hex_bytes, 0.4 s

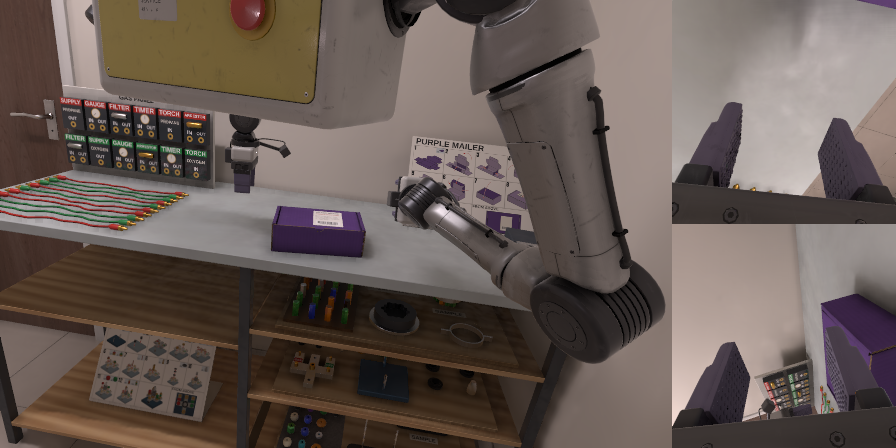R 177 238 857, -4 24 97, 1 97 -24, 60. L -211 282 1000, 0 100 0, 4 0 -100, 60. Base. Camera 415, 3 34 94, 99 -10 0

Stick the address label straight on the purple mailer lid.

done
